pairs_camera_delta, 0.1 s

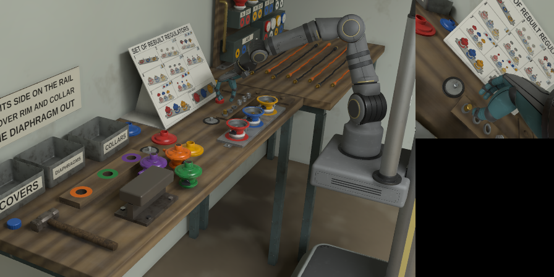R 65 -146 2136, -3 91 42, -89 -22 41, 28, tips 12 19 105, 21 60 106, 5 60 105. Base. Camera 850, 4 -90 -42

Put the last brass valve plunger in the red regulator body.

position x=-3 y=+10 z=+6 rotation rx=+0.2 ry=-0.1 rz=+0.2 thumb thumb_x=+0 thumb_y=+0 thumb_z=+0 index index_x=+0 index_y=+0 index_z=+0 middle middle_x=+0 middle_y=+0 middle_z=+0 | base forward=+0 left=+0 turn_left=+0.0
